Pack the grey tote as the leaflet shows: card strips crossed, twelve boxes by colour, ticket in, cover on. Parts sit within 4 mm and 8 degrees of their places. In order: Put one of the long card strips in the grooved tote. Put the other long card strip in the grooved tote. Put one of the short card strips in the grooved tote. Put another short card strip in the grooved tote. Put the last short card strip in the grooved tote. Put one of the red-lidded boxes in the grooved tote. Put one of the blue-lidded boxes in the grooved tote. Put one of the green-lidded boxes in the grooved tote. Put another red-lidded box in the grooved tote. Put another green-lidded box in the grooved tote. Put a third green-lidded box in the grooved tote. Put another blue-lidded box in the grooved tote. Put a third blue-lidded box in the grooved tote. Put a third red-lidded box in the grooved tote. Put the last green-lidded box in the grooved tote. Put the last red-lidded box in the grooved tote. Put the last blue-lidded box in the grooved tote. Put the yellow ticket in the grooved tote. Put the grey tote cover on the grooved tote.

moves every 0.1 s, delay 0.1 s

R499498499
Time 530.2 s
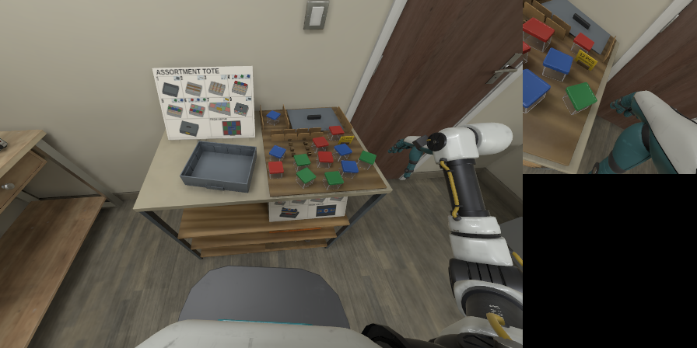C552 R622618353500600500504500600096t515488623i521606624m504606625r487607622l472604602e606600256 E502549

E490499
E466495
E432491
E402487
E384484
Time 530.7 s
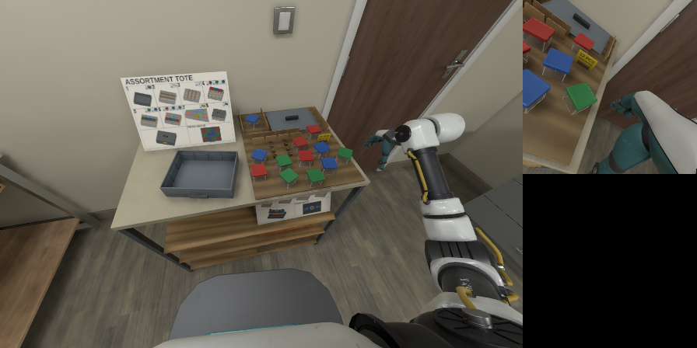C551 R598618372500600500487500599096t515488623i521606624m504606625r487607622l472604602e600601274 E492548

E384484
E400486
E433491
hold
hold
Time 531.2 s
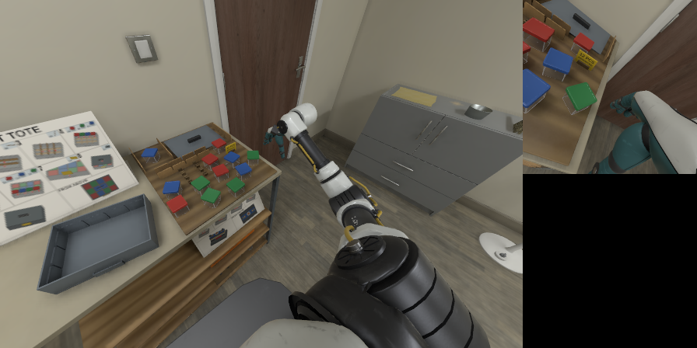C546 R514620401500600500439500579096t515488623i521606624m504606625r487607622l472604602e564602318 E462543

hold
hold
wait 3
R500494498e501496500
R500487498e500489499
R500478499501500500500e498481499
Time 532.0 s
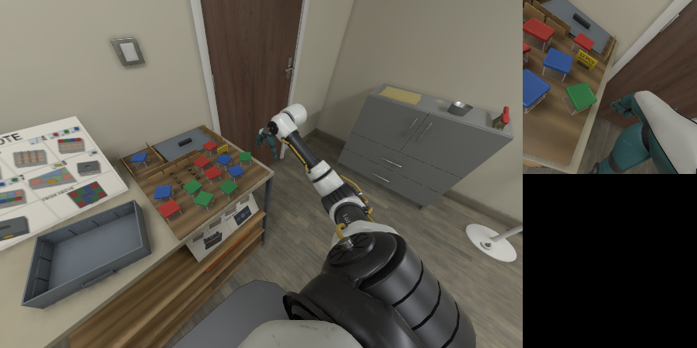C546 R509620402500600500436500577096t515488623i521606624m504606625r487607622l472604602e561602319 E460543

R499472499e497477499
R499470498e496476500
R499474498e497477500
R500477499e498478499
R500480499e498479499
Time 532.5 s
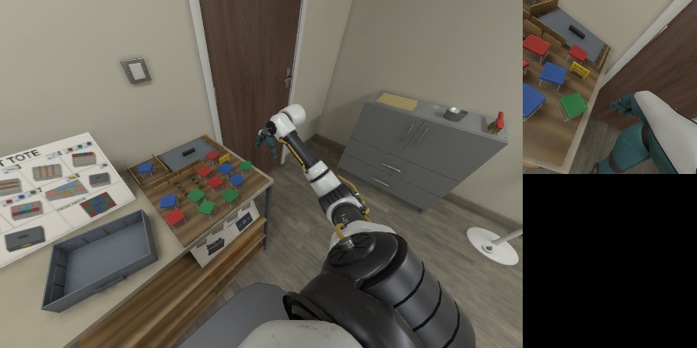C545 R506618404500600501436499577096t515488623i521606624m504606625r487607622l472604602e557603322 E460543

R500483499e498480498
R499489499e499485497
R499496498
R500500498
hold
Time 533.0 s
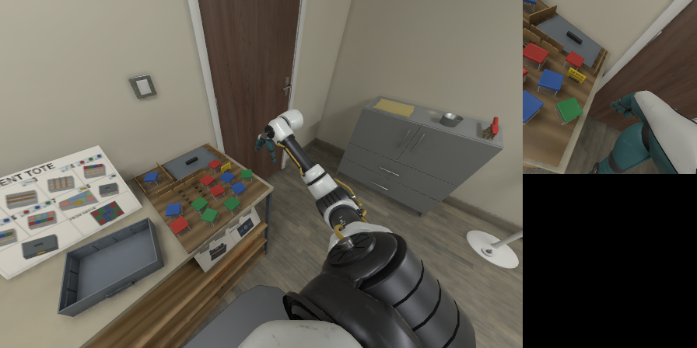C544 R505622406500600500436500577096t515488623i521606624m504606625r487607622l472604602e554605322 E460543

R500497499500500500500
hold
hold
Ri501500500r500492501l500499501
Ri502500500m501500500r500462496l502480507
Rm502500500r502438471l505448498
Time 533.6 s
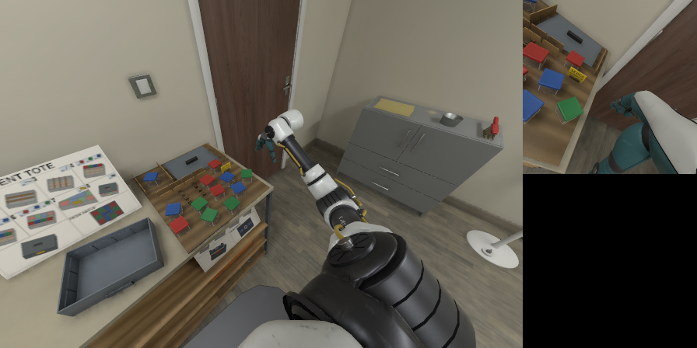C544 R505622406500600500436500577096t515488623i521606624m504606625r487605622l472604602e555604322 E460543

Rm502500500r503449450l507439471
Ri501500500r503477452l505461452
Rl502488465
Rr500500492l500501484
Rr500500498l501500497
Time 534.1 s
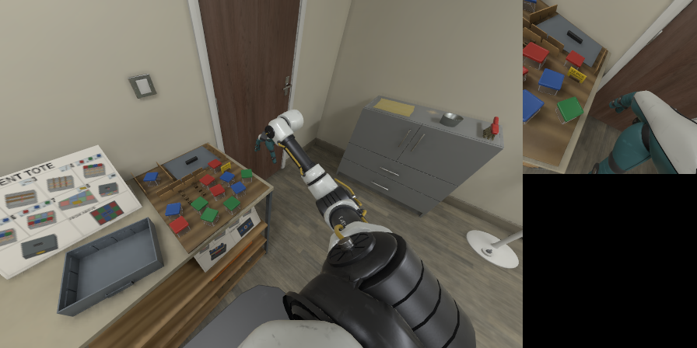C544 R505621406500600500436500577096t515488623i524605624m506606625r490540568l479538565e555604322 E460543

R506499501500502500500t500511501i500485501m500488500l500501497
R517501504500506500500t500512501
R531505507501511500500t500513501i500488500m500488500
R543508510502516500500t500512500i500489500m500488500
R549509512502518500500t500512500i500488500m500488500
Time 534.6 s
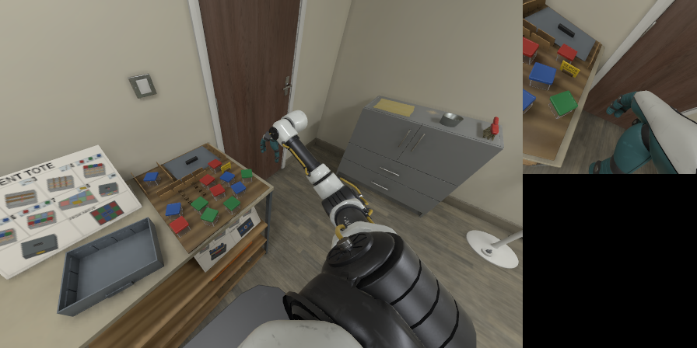C544 R512623408500600500443500582077t515500624i524590625m506594625r490540566l478539560e561602321 E460543

R550509513501518501500t500511500i500489500m500488500
R550509513501518501500t500511500i500488500m500488500
R551510513502519500500t500510500i500488500m500488500
R550509514502519499500t500510500i500487500m500488500
R550509514502518500500t500510500i500494500m500488500
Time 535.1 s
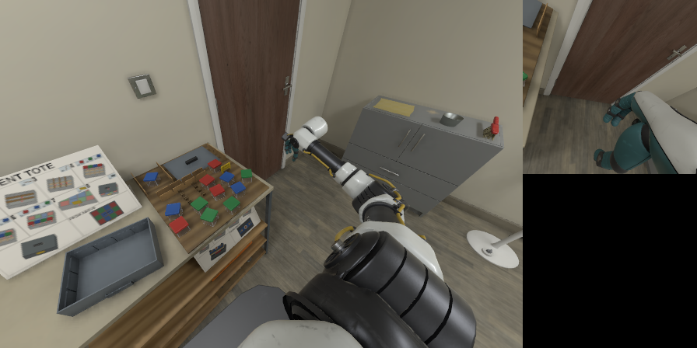C544 R539629416499600503474497596040t515518625i524571626m506574625r490540566l478539560e577593317 E460543

R551510513502518500500t500510500i500494500m500494500
R550510513501519500500t500509500m500494500
R550510513501519499500t501508498i499493498m500495498r500500499l501500499
R549510513502518499500t500503500i500499500m500497500r499500500l501500500
R544508511502516499500t501509497i499495498m500496498r500500499l500500499
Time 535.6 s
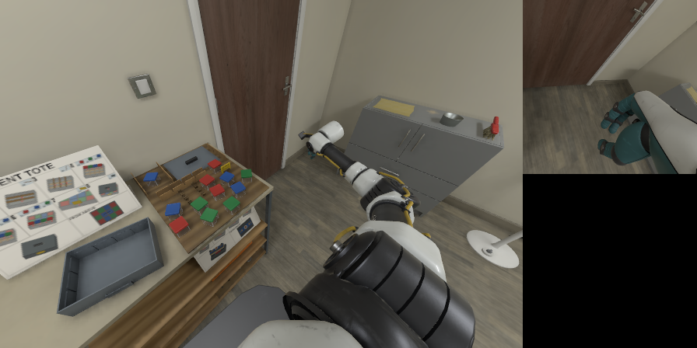C544 R566635424500600505508495600013t515532624i523560625m506561625r490540566l479539559e579590317 E460543

R534506508501513500500t499499501i500502501m500501501r500500501l500500501
R520503505501508500500
R508501501i501503501
R501499498500501499500
hold
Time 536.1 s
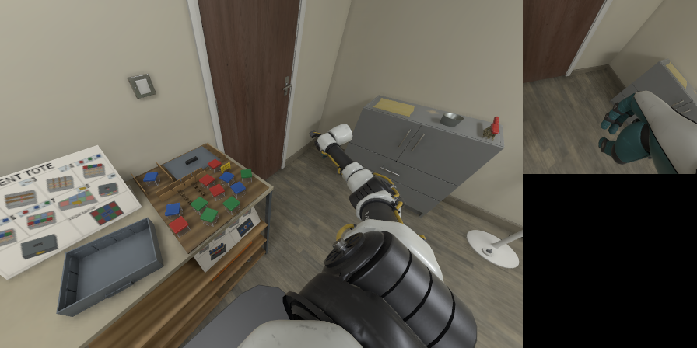C544 R582639428501600506527494596013t515533625i523561626m506561625r490540566l479539560e574592319 E460543

hold
B500500502
B498499508
B496498517
B494497526
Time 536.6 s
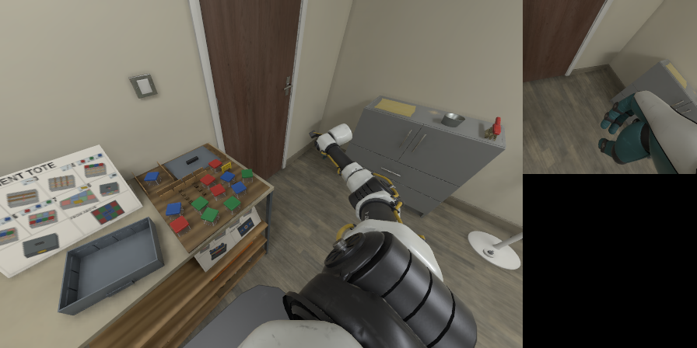C544 R582639428502600506527494596013t515533625i524561625m506561626r490540566l479539560e574593320 E460543

B492496535
B490494544
B488493551
B486493557
B485492564
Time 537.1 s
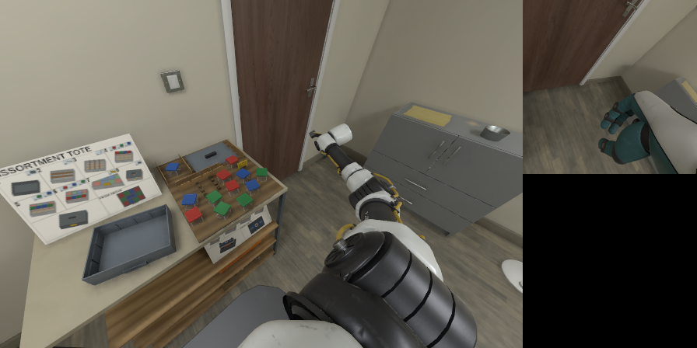C544 R582639428502600506527494596013t515533625i524561625m506561626r490540566l479539560e574593320 E460543

R499497498 B484491570
B483491574
B483490576
B482489579
B482489580
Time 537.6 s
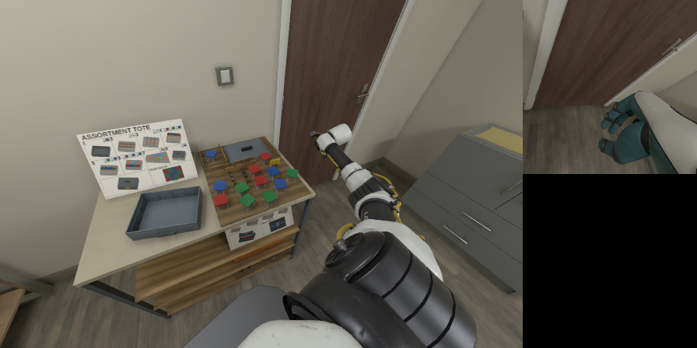C544 R582639428502600506527494596013t515533625i524561625m506561626r490540566l479539560e574593320 E460543

B481489582
B481490581
B482490579
B483490577
B484491572
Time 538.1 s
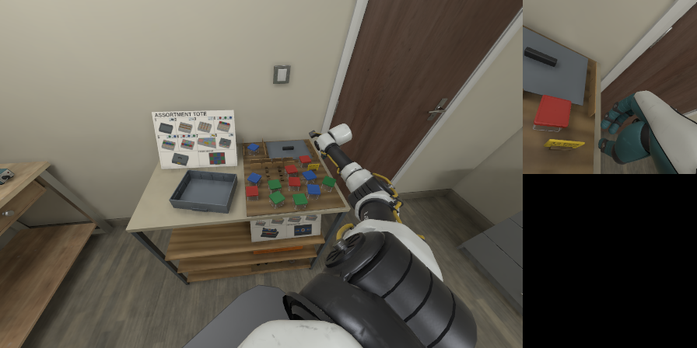C544 R581639428502600506527494596013t515533625i524561625m506561626r490540566l479539560e574593320 E460543

B484491568
B486492561
B487493556
B489494548
B491495541
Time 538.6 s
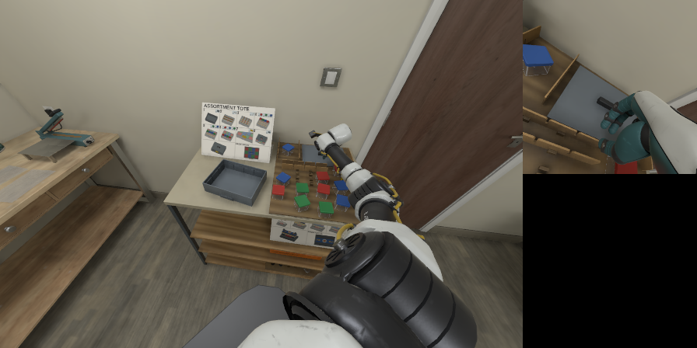C544 R581639428502600506527494596013t515533625i524561625m506561626r490540566l479539560e573593320 E460543

B493496532
B494497523
B496498514
hold
hold
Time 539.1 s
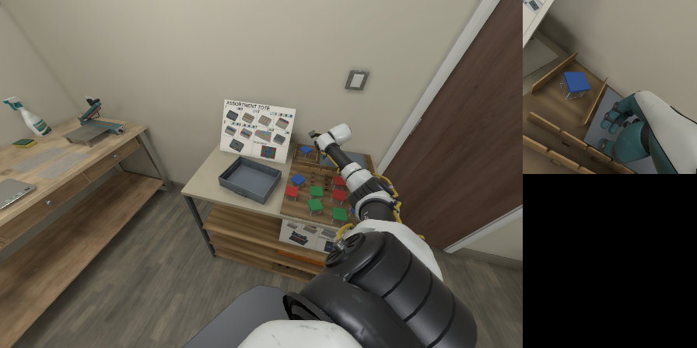C544 R581639428502600506527494596013t515533625i524561625m506561626r490540566l479539560e574593320 E460543

hold
R499499498
R500506495
R501514492
R501520492501500500500
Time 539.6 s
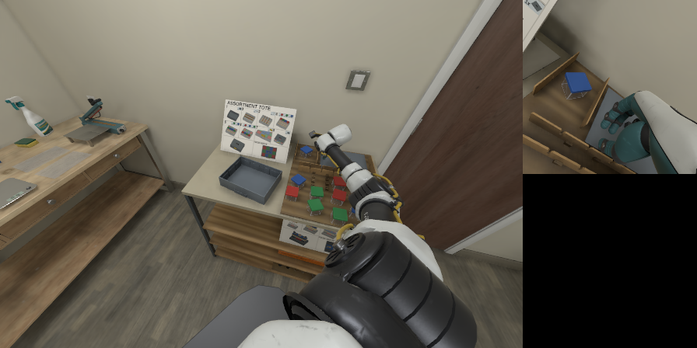C544 R582640428502600506527494596013t515533625i524561625m506561626r490540566l479539560e574593319 E460543

R501522494
R500523496
R499520498
R499516499
R499512499
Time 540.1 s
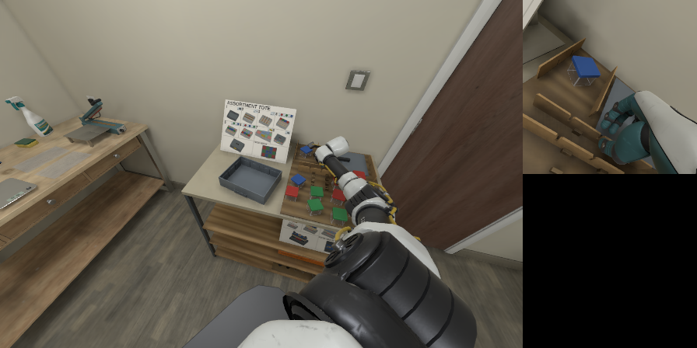C544 R582652426502600507527493596013t515533625i524561625m506561626r490540566l479539560e571598318 E460543

R499506498
hold
hold
hold
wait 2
R499496497
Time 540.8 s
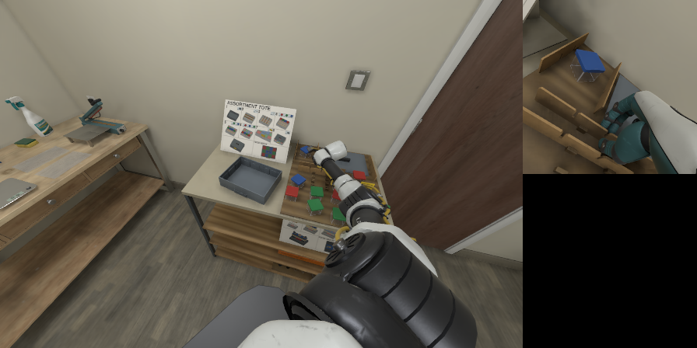C544 R582656426502600507527493596013t515533625i524561625m506561626r490540566l479539560e569600318 E460543

R498495496
hold
hold
hold
Rt500507500i500495500m500495500
hold
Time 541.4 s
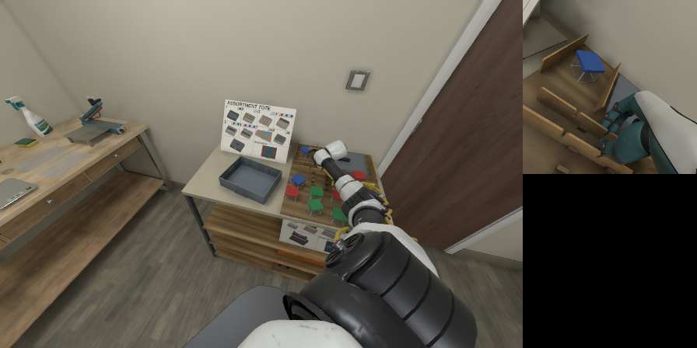C544 R582656426502600507527493596013t515533625i524561625m506561626r490540566l479539560e570600318 E460543

Rt500507500i500494500m500494500
Rt500506500i500494500m500494500
R499495498t500502499i500497499m500499499
R499489498t501507497i499498498m500498498r500500499l500500499
R499479498t501511496i498496498m500496497r500500497l500500497
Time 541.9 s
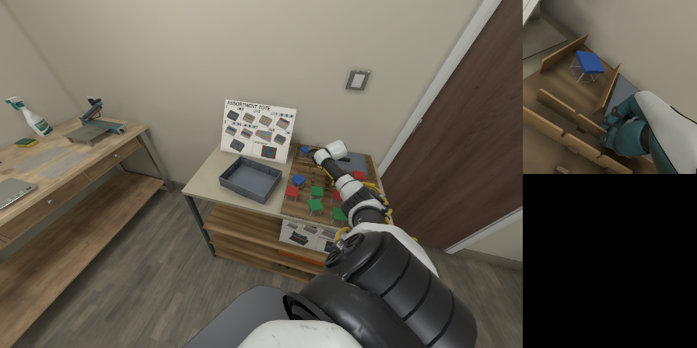C544 R582655426502600507527493596000t515540625i525555626m506555626r490540566l479539560e570599318 E460543

R500468498t501513495i498495498m500494497l501500497
R495464497t501511496r500500497
R484465495500501500500i499494497r500500497l501501497
R470472493500503500500r500500497
R457485492500503500500i499494498r500500497l500500498
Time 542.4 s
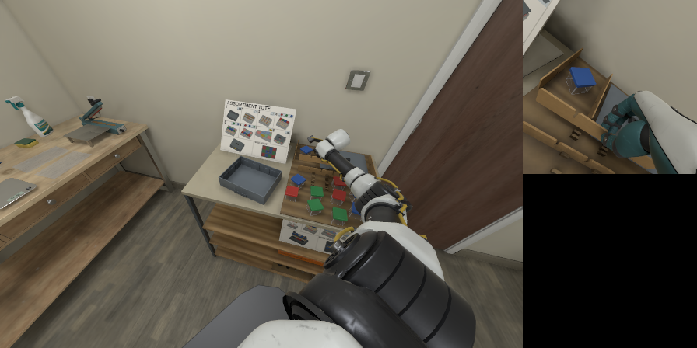C544 R579641425502600507528492596000t515541624i524555625m507555625r490540562l479540556e578593316 E460543

R449495492499504500500r500500497l500500498
R446499491499504500500
R445498491500504500500r500501497l500501498
R446498491500504500500
R446498491500504500500
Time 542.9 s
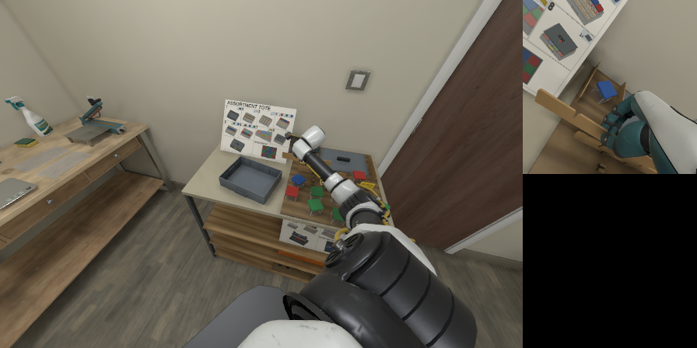C544 R554638421503600507534493594000t515541624i524555625m507555625r490540558l479540553e567603317 E460543

R446499491500504500500r499501499l500501499
R446499491500503500500
R446499491500503500500
R446498491500504500500t502511496r500502499
R447498491500504500500
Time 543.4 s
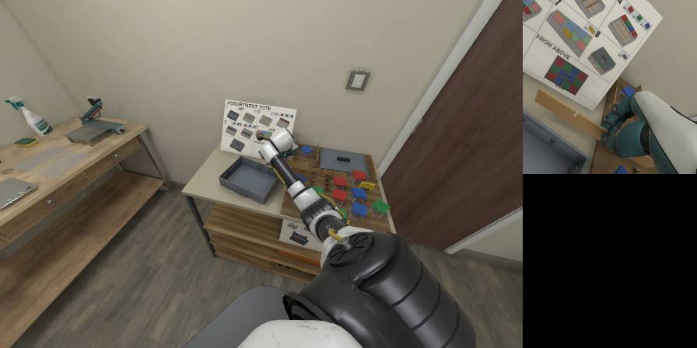C544 R526638417503600507541493591000t515541624i524555625m507555625r490542556l478542551e541614318 E460543

R447498491500504500500
R448499490500504500500
R453498491500503500500
R462498493500503500500
R475498495
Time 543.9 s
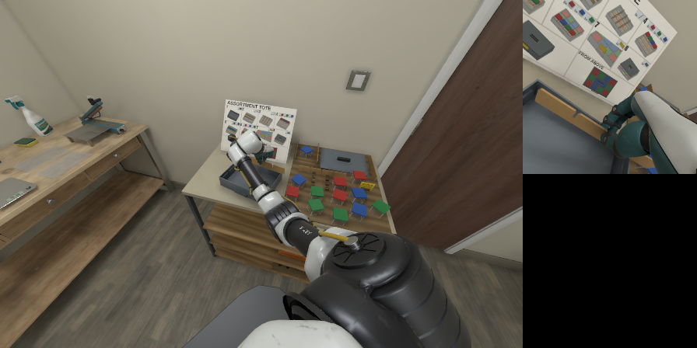C544 R498638413504600506547493588000t515541624i524555625m507555625r490543556l478542551e515614316 E460543

R489499497
hold
hold
hold
hold
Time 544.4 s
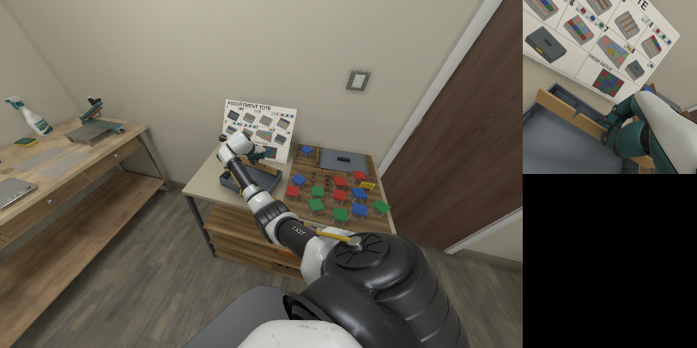C544 R492638412504600506549493587000t515541624i524555625m507555625r490543556l478542551e509612316 E460543

hold
hold
R501498499
hold
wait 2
R499501498499501498500
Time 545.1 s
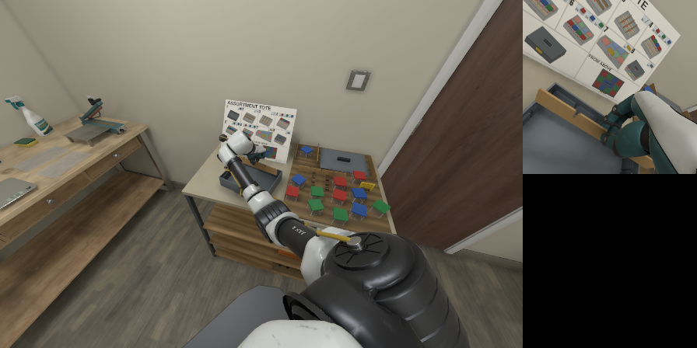C544 R492638412504600506549493587000t515541624i524555625m507555625r490543556l478542551e510612316 E460543

R498505497498501496500
R498508497498501497500
R498509498
R499508499
R499507499
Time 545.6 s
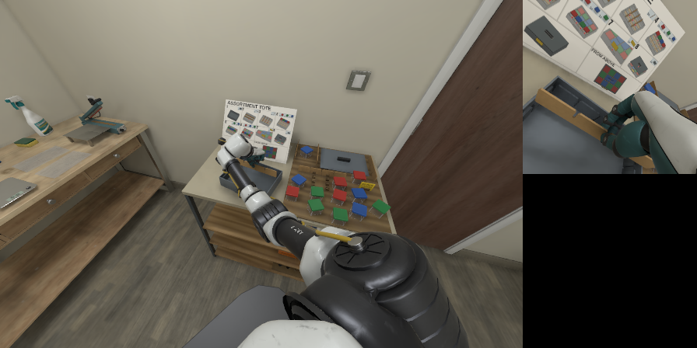C544 R492642412507600503549493587000t515541624i524555625m507555625r490543556l478542551e508612316 E460543

R499505499501500501500
R500503499502500503500
R501503498502500503500
R502506498502500503500
R501510498
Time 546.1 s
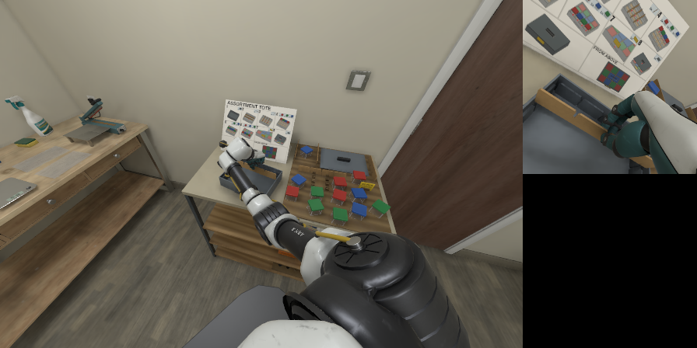C544 R491646412504600505550493587000t515541624i524555625m507555625r490543556l478542551e509613315 E460543

R500512498
R500508498
R500502498
hold
hold
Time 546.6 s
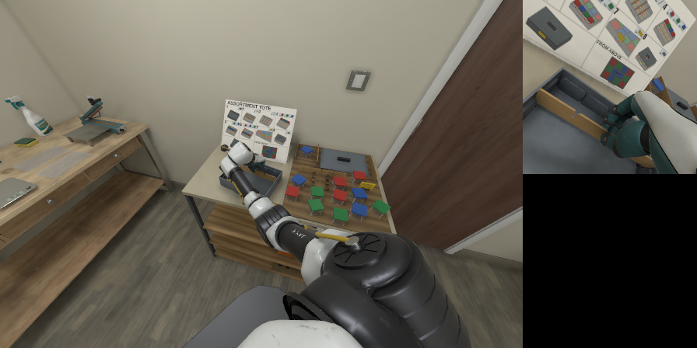C544 R492650412503600506550493586000t515541624i524555625m507555625r490543556l478542551e510615313 E460543

R500504498
R500511499
R500514498499500499500
R500512498
R500506498
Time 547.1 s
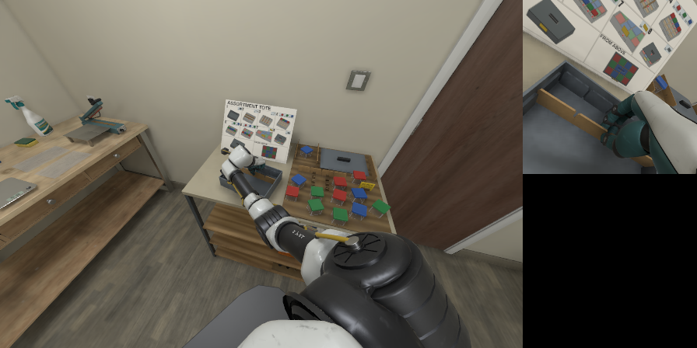C544 R492655412504600505550494587000t515542624i524555625m507555625r490543556l478542551e510615313 E460543

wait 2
Rt501508498i499496499m499495498
Rt500503499i500499499m500498499
Rt500499500i500501500m500501500
Rt500497500i500503500m500503500
R500498499t500495500i500505500m500505500
Rt500493500i500505500m500505500r500498504l501498502
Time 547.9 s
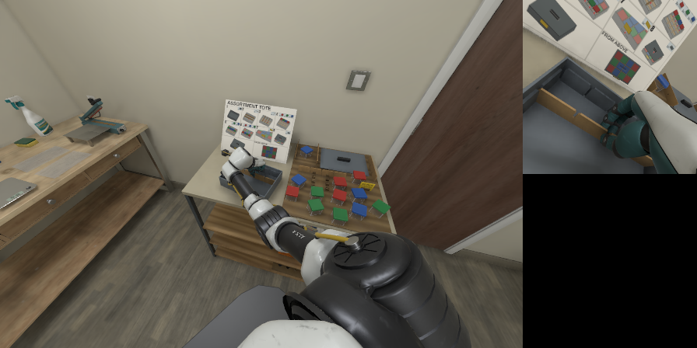C544 R492656411504600505550494587002t515540624i524557626m507557626r490543556l478542551e510615313 E460543

Ri500502500m500502500r500499503l501498503
Rr500498506l500498506
R500496499r500499504
R500487499r500500504
R501476499r500500502l501500502
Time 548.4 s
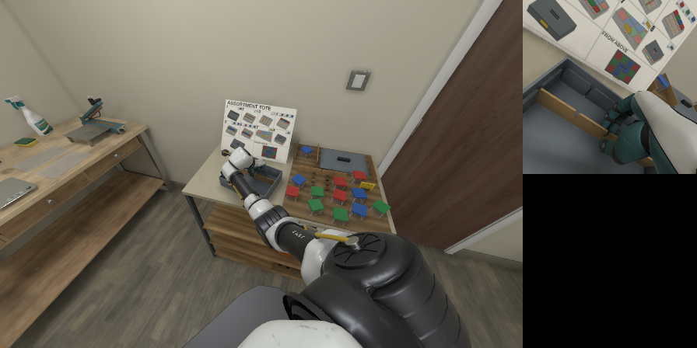C544 R492656412504600505550494587013t515533624i524560625m507561625r490541562l478539557e510615313 E460543

R502464499r500500502
R507460499r500500502l501500502
R524468500500498500500r500500502l500500501
R543481501500497500500r500499501
R554492502500496500500r500499501
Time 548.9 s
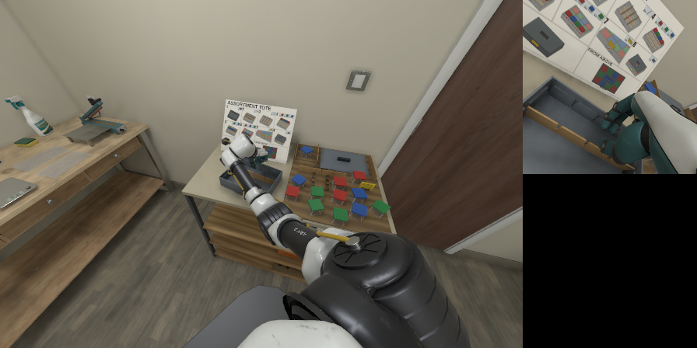C544 R497641412503600506549493587013t515533624i524560625m507561625r490541565l479539560e514614315 E460543

R555495503500495500500
R556496502500495500500
R555496502500496500500
R555497502500496500500
R556497503500496500500
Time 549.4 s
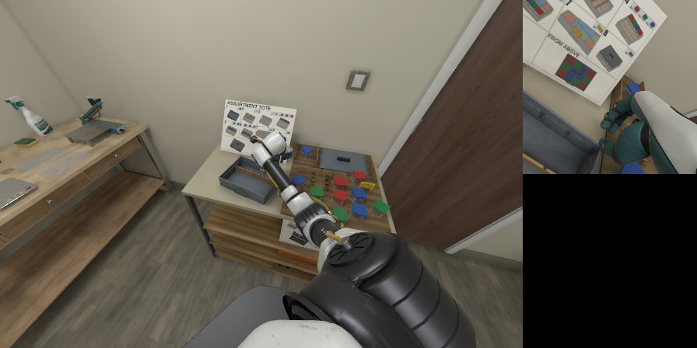C544 R525639414503600506542494591013t515533624i524560625m507561625r490540566l479539560e542615316 E460543

R556496503501496500500
R555496503501496500500
R555497502500495500500
R555497502500495500500
R554496502501496500500
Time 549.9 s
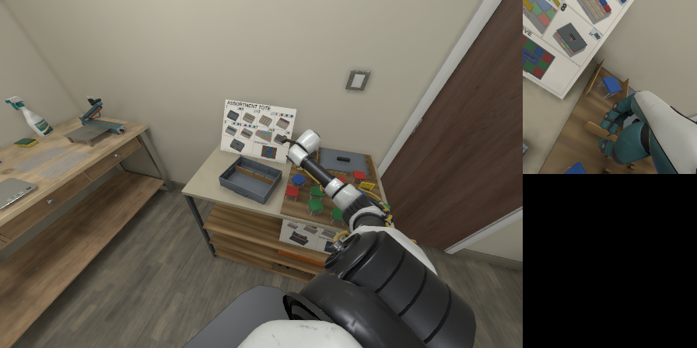C544 R554639416503600506534493594013t515533624i524560625m507561625r490540566l479539560e574601314 E460543

R552496502501496500500
R543496502500497500500
R532496501500498500500
R516497500
hold
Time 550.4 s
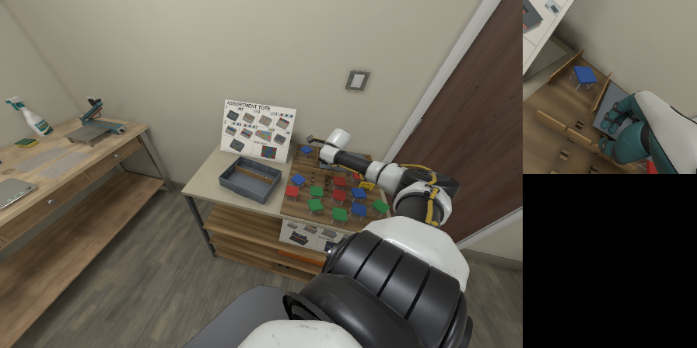C544 R578638418502600507528493596013t515533624i524560625m507561625r490540566l479539560e591575313 E460543

R500497498500500500500
R500497497
hold
hold
hold
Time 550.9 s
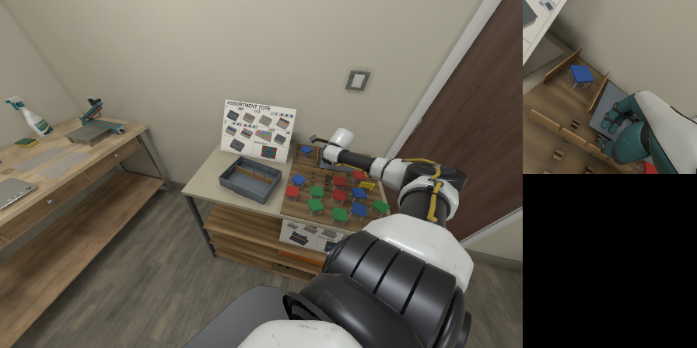C544 R580638418502600507528493596013t515533624i524560625m507561625r490540566l479539560e592573313 E460543

hold
hold
R499497497
hold
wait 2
R500506497
